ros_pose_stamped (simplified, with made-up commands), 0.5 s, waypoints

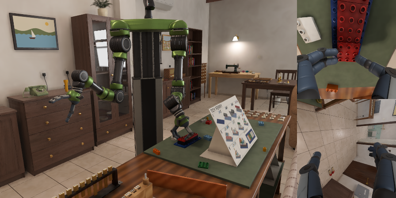R 464 -593 1056, 61 -60 -52, 36 -38 85, 126, tips 0 -75 146, 12 74 147, -12 74 147. L 532 91 843, 4 2 -100, 80 60 4, 36, tips 0 27 127, 12 -26 128, -12 -26 128. Base. Camera 1687 -310 1350, -96 17 -20, 18 98 -3
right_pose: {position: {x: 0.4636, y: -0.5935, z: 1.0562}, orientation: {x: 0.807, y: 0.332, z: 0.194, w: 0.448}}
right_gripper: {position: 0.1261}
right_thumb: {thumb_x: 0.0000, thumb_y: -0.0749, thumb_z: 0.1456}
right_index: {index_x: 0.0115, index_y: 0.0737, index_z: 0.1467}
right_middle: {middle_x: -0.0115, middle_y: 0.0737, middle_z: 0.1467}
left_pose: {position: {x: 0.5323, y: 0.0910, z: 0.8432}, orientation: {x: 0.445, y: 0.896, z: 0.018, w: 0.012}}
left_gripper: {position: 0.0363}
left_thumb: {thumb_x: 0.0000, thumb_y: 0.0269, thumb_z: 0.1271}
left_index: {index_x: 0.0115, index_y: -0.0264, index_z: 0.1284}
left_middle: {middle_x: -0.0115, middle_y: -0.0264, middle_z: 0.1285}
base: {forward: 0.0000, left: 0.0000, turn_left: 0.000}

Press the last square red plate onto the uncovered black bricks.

right_pose: {position: {x: 0.4659, y: -0.5933, z: 1.0556}, orientation: {x: 0.807, y: 0.333, z: 0.193, w: 0.448}}
right_index: {index_x: 0.0115, index_y: 0.0736, index_z: 0.1468}
right_middle: {middle_x: -0.0115, middle_y: 0.0736, middle_z: 0.1468}
left_pose: {position: {x: 0.5303, y: 0.0913, z: 0.8172}, orientation: {x: 0.445, y: 0.895, z: 0.012, w: 0.005}}
left_gripper: {position: 0.0207}
left_thumb: {thumb_x: 0.0000, thumb_y: 0.0237, thumb_z: 0.1278}
left_index: {index_x: 0.0115, index_y: -0.0227, index_z: 0.1301}
left_middle: {middle_x: -0.0115, middle_y: -0.0229, middle_z: 0.1297}
base: {forward: -0.0003, left: 0.0003, turn_left: 0.000}
